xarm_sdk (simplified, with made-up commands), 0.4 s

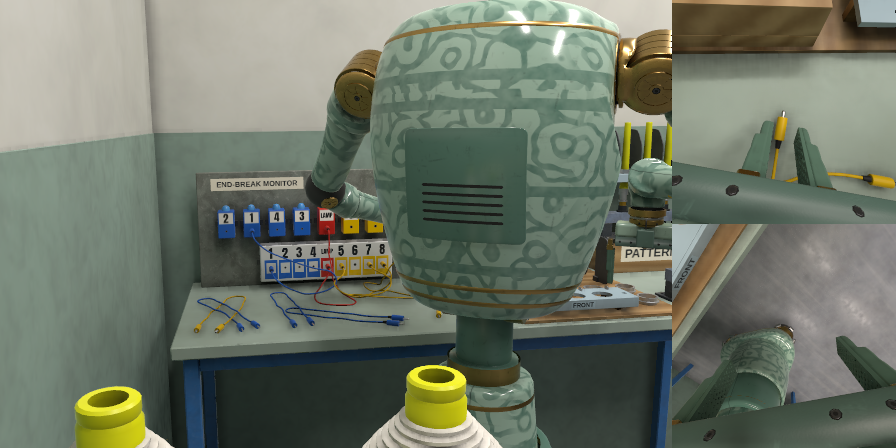R 363 -242 133, 0 0 -100, 0 -100 0, 110. L 481 208 41, 18 -47 -87, -94 -33 -2, 25. Base. Camera -1039 -239 470, 88 45 -17, 45 -89 -1
right.set_servo_cartesian([362.6, -241.7, 132.8, 180.0, 0.1, 0.0])
right.set_gripper_position(850)
left.set_servo_cartesian([481.0, 207.7, 40.8, -179.0, -30.0, -71.0])
left.set_gripper_position(189)
base.move(0.0, 0.0, 0.0)

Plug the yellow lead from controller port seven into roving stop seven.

right.set_servo_cartesian([362.5, -241.6, 132.9, 180.0, 0.0, 0.0])
left.set_servo_cartesian([483.2, 205.4, 20.4, -180.1, -30.6, -68.9])
base.move(0.2, 0.1, 0.0)
